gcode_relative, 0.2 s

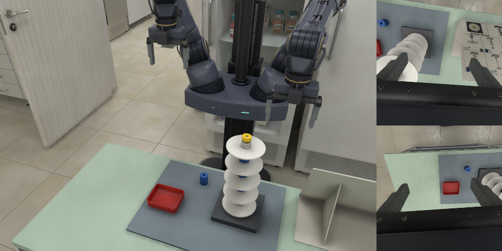R 406 -184 423, 0 0 -100, 0 100 0, 110. L 519 227 343, 0 0 -100, 0 100 0, 110. Base. Camera 1296 189 824, -78 -27 -56, -32 95 -2

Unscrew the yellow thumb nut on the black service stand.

T1 G91 G1 X4.1 Y14.2 Z-4.8 A5.1 B-2.9 C-6.1 S70.0
T2 G91 G1 X6.9 Y-9.0 Z4.1 A0.0 B0.0 C-8.5 S70.0
